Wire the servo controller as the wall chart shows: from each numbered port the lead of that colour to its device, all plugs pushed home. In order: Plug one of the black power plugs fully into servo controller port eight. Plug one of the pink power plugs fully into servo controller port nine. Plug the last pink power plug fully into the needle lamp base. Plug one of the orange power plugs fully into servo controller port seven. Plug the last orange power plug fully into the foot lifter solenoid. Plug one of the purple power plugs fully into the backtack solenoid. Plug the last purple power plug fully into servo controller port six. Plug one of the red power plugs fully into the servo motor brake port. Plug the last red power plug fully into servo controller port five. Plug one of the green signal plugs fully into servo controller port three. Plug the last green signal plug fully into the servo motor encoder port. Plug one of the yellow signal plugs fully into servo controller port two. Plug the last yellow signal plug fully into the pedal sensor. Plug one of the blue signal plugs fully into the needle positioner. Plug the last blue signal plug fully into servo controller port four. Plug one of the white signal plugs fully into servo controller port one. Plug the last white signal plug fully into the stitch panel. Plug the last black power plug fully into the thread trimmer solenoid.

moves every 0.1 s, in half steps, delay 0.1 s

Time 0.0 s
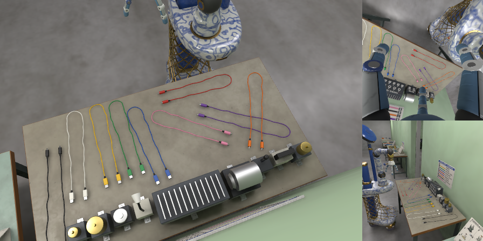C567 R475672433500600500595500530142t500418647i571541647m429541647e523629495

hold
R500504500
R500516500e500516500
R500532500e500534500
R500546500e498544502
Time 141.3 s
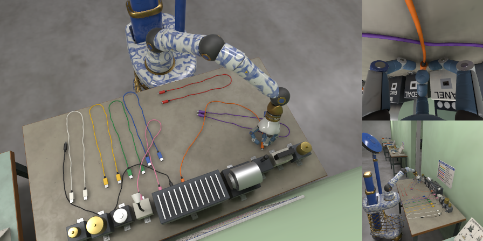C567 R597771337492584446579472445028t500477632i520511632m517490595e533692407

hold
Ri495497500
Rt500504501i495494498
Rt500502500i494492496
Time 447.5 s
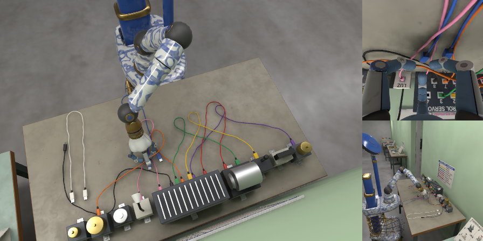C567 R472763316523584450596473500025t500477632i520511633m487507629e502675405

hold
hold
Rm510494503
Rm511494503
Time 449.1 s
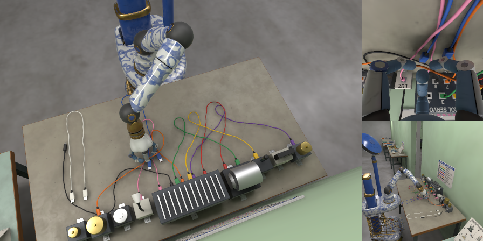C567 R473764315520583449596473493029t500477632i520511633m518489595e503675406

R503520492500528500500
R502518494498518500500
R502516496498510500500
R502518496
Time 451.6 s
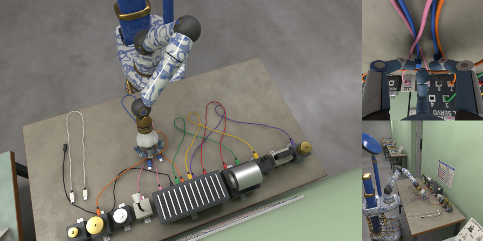C567 R475765320511583446593472477029t500477632i520511632m518489595e509675413

R492500475
R497502484
hold
hold
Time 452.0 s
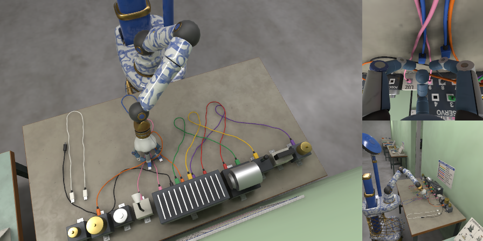C567 R474764315511584446593473477029t500477632i520512632m518489595e509677409

hold
R500502480
R503502460
R505508454
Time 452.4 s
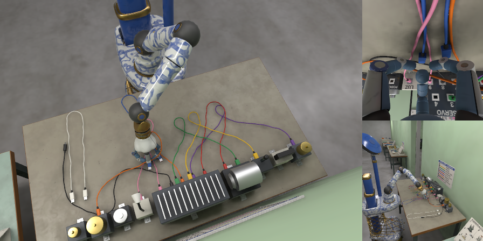C567 R474764314511583446593473477029t500477632i520512632m518489595e509678408

R505512462
R502518476
R501520492
R499512508
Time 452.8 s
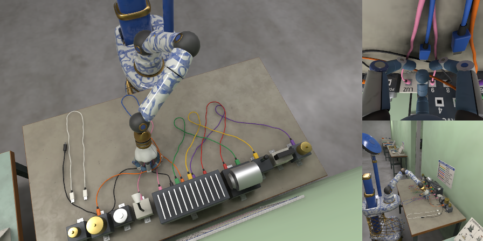C567 R475767306511584446593473477029t500477632i520511632m518489595e509683402

R496506520
R496502528
R496502530
R494502531e493480517
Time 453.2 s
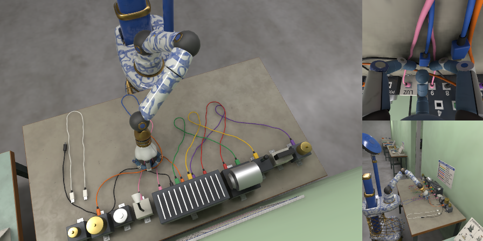C567 R475769309511583446593473477028t500477632i519512632m518489595e509682403

R496502526
R498500522
R499500514
R500500502
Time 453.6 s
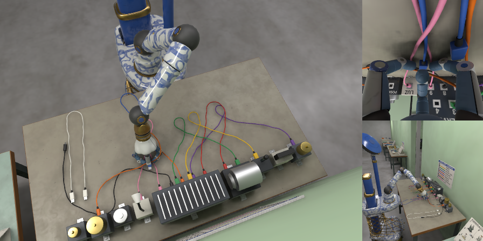C567 R474769315511583446593473477028t500477632i519512632m518489595e508679406

R499500490500498500500
R501500486
R499502490
hold
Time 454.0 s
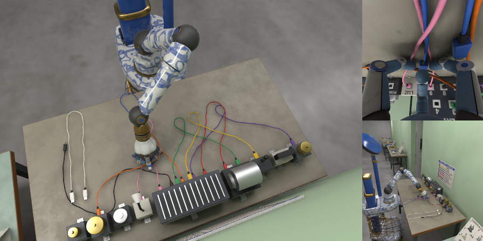C567 R474769314512583446594473478029t500477632i520511632m518489595e508679406

hold
hold
Rt500512507i489494503
Rt500514509i488493502
Rt500516506i487492500
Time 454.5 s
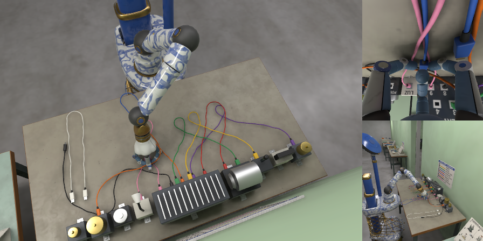C567 R473769313511583446594473478021t500483637i515509634m518489595e508679405

Rt500519500i486490496
R504506496t500523496i486487493
Rt500527488i486484491
Rt500530479
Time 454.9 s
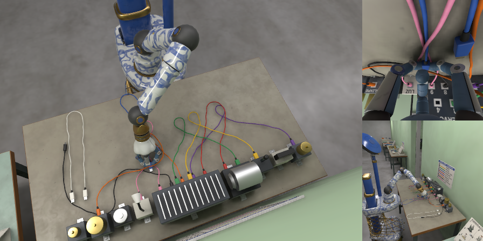C567 R473768313511583446594473477016t500494645i513516641m518489595e508679406

Rt500522485
Rt500513490
hold
hold
hold
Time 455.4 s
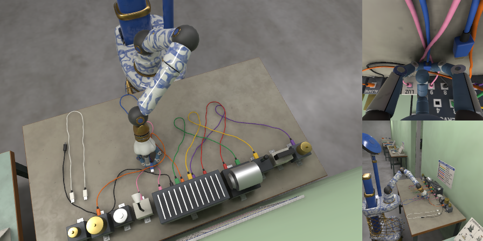C567 R473768313512583446593472478015t500496644i513518641m518489595e508679405

R502498500
R498488504
R487484511
R474484522
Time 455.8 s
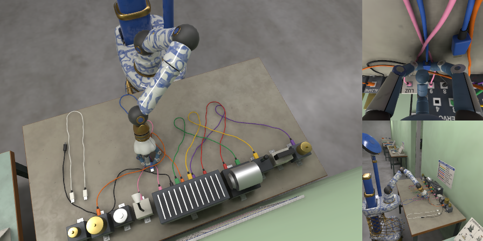C567 R473767314512583446594473478016t500495644i514517641m518489595e508679406

R456490531
R441494537
R426494534
R422492528
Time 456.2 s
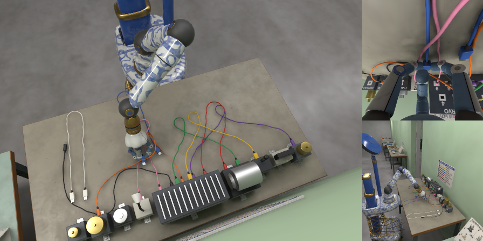C567 R463765320512583446594472478016t500495644i514517641m518489595e504675408

R431484519
R449478510
R472484504
hold
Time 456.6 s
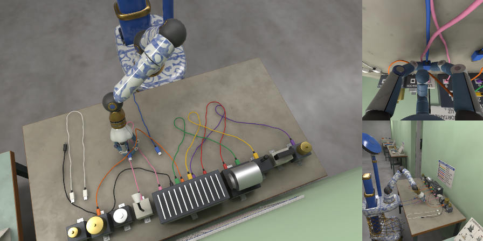C567 R449761324512583446593472478016t500495644i514517641m518489595e497672405

hold
hold
hold
hold
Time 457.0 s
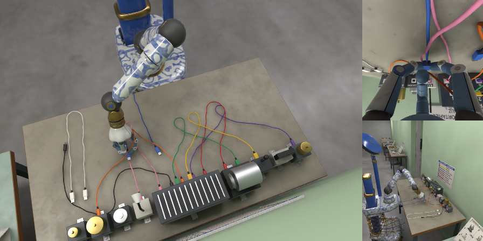C567 R449761324511583446594473478016t500495644i514517641m518489595e496672405

hold
R486500503
R468502506
R444504506
R430506505e473520458
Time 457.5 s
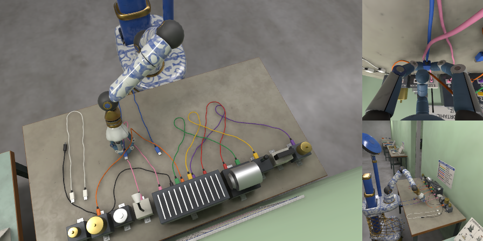C567 R445762325512583446594473478016t500495644i514517641m518489595e494672404

R438504503e502548444
R452504502502502500500e546606416
R472500498e560634413
R490498495498498500500e534588451
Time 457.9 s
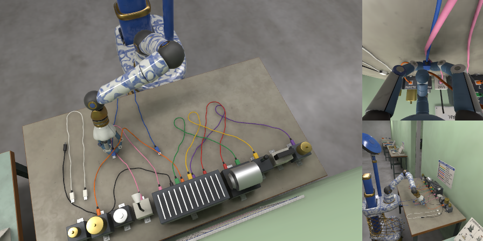C567 R432763325511584447593473476016t500495644i514517641m518489595e495684391

Re511530485
R500498502498500500500
hold
R500500500
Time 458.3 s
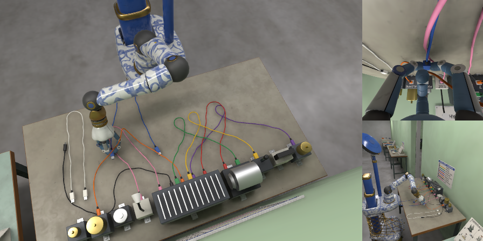C567 R432762325511583446594473477016t500495644i514517641m518489595e500695385

hold
hold
R502498500
R504500502 B500499500
R506500502 B500497500
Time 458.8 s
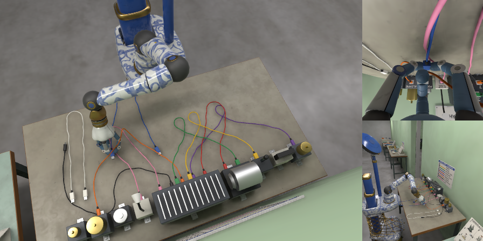C567 R432762325511583446594473477016t500495644i514517641m518489595e500695385

R508500503 B500495500
R510500505 B500494500
R512500505 B500493500
R516500505 B500491500
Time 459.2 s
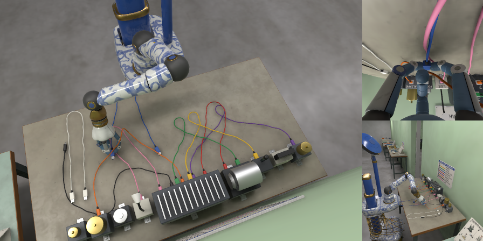C567 R432762325511583446594473477016t500495644i514517641m518489595e500695386

R519498507 B500490500
R521498508 B500489500
R523500508 B500488500
R523500508 B500487500
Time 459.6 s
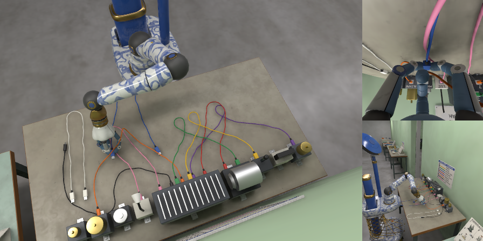C567 R432762325511583446594473477016t500495644i514517641m518489595e500694387

R525500508 B500486500
R529500510 B500485500
R529500510 B500484500
R529500512 B500484499
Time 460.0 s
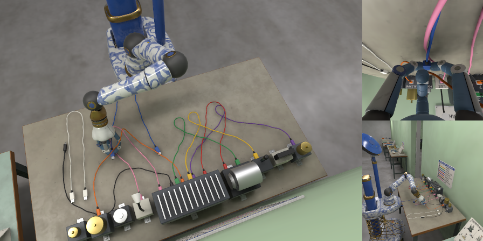C567 R432762325511583446594473477016t500495644i514517641m518489595e499693389

R529498510e526504520 B500484499
R531500512e528506520 B500483500
R531500512e526504522 B500483500
R531500512 B500483500
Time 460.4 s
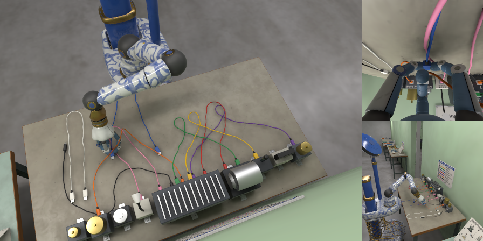C567 R432762325511583446594473477016t500495644i514517641m518489595e498694391

R533500512 B500483500
R533500510 B500483500
R531500510 B500483500
R529498510 B500484500
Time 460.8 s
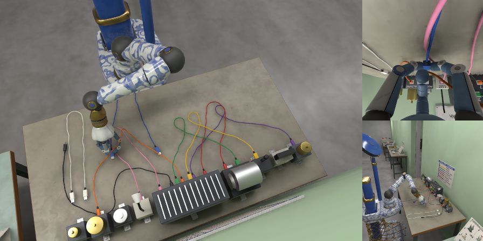C567 R432762325511583446594473477016t500495644i514517641m518489595e496694394

R527498510 B500484500
R527500510 B500485500
R527500510e520508521 B500486500
R525500510 B500487500
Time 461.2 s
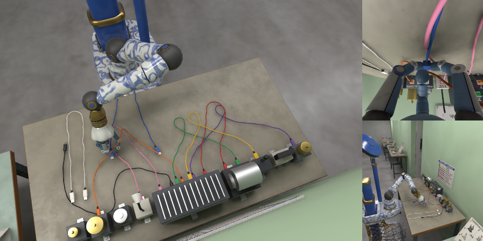C567 R431762325511583446594473477016t500495644i514517641m518489595e494694397

R521500508 B500488500
R519500507 B500489500
R519500507 B500490499
R516500505 B500491500
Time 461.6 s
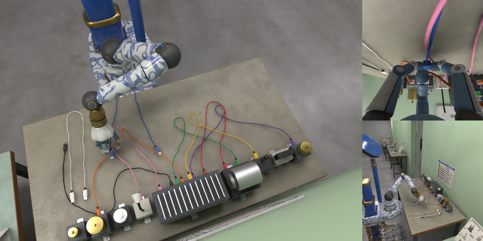C567 R431762325511583446594473477016t500495644i514517641m518489595e493695400

R512500505 B500493500
R510500503 B500494500
R508498503 B500495500
R506498502
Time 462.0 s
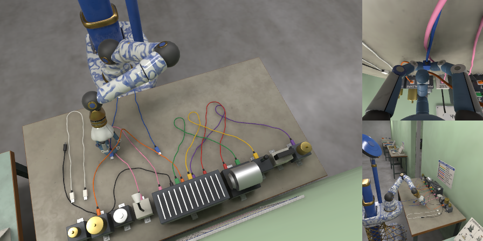C567 R431762325511583446593473477016t500495644i514517641m518489595e491696401

B500499500
hold
hold
hold
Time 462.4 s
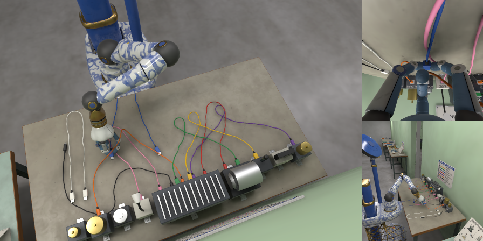C567 R431762325511583446593473477016t500495644i514517641m518489595e491696402

hold
R498498502510500501500
R498498504520500504500
R496498506529500506500
R497498508533500508500
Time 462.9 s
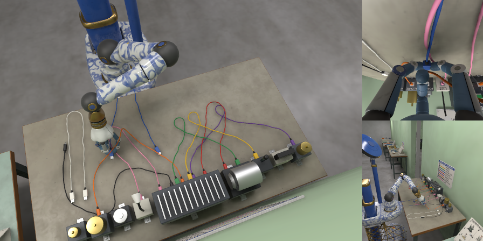C567 R431762325510587452594476475016t500495644i514517641m518489595e490695401

R495498508537500507500e492512471
R497498508539500507500
R497496508539500507500
R495494510537500507500
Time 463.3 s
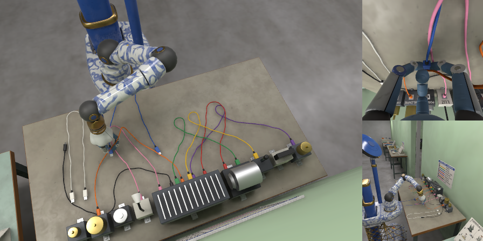C567 R430762328505597476595488471016t500495644i514517641m518489595e488697396

R495494510537500507500
R497494508537500507500e483520461
R497492508537500507500
R497490508537500507500e473506464
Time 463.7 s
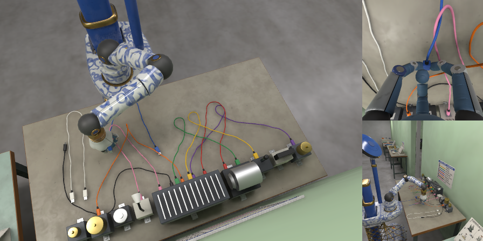C567 R429761331499600503595502469016t500495644i514517641m518489595e485700388

R497480508535500507500e468486472
R497472508533500508500e464478479
R497460508524500504500e467470488
R496452506514500501500e474472496
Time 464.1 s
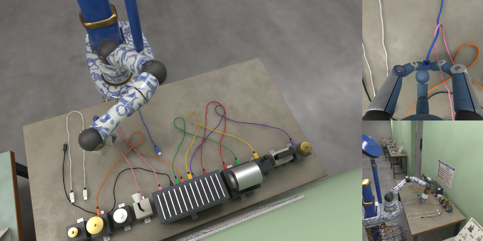C567 R428757333493596528595515472016t500495644i514517641m518489595e479698382

R498450504
R498456502
R500472502
hold
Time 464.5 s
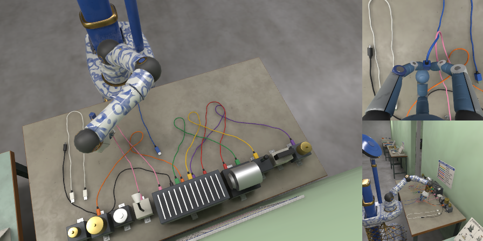C567 R428747334493594534595518473016t500495644i514517641m518489595e474693382

hold
hold
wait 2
R498468496488500499500
R497442490474500496500
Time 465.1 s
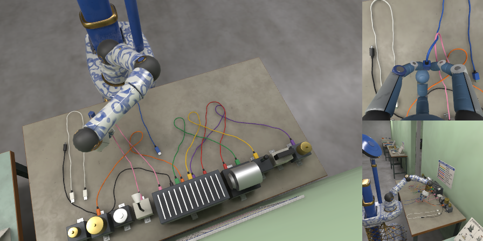C567 R428745335493594534595517473016t500495644i514517641m518489595e474693382

R497452482471498494500
R498478468478498496500
R497490460480498496500e494496498
R495492462480496496500
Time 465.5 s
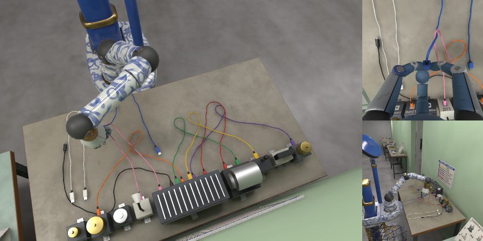C567 R427737331495598518595510471016t500495644i514517641m518489595e473686387

R495502464480496496500
R497514462480496496500
R497520460480496496500
R499520460480496496500
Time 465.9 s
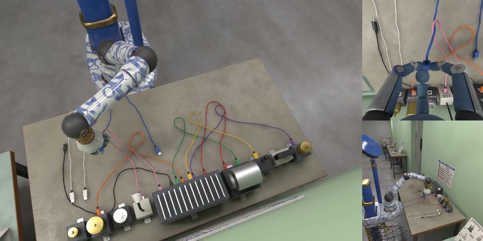C567 R427737322498600504596503472016t500495644i514517641m518489595e472685387

R499518460478496496500
R501514460478496496500
R503512460480496496500
R505512458479496494500e500504496
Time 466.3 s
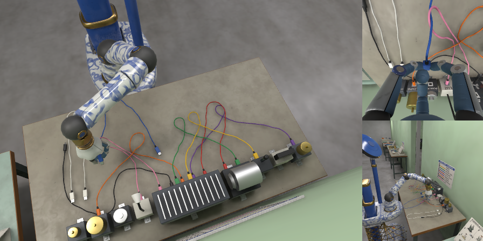C567 R427741313502599489597496475016t500495644i514517641m518489595e471685387

R509508459479496494500
R515506461480496496500
R519504460478498496500
R519502460477498494500
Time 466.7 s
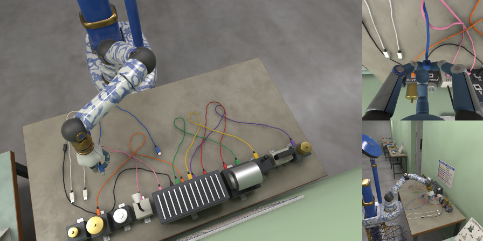C567 R428743304507597475597488479016t500495644i514517641m518489595e471685386

R523500464479498494500
R528498466479500494500
R532498468479502494500
R530498470479502494500
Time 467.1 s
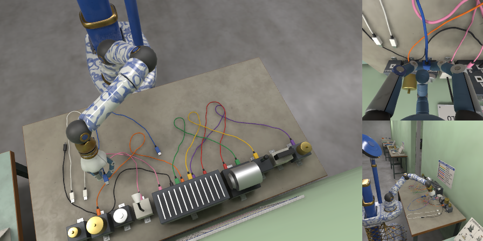C567 R434743294511591460597481483016t500495644i514517641m518489595e472685387

R526498476484500495500e515504509
R519498485488500497500
R511500491
hold
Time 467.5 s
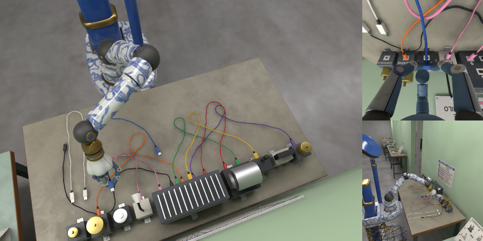C567 R440743289514585449596475485016t500495644i514517641m518489595e474685389

R500500500498500500500
hold
hold
hold
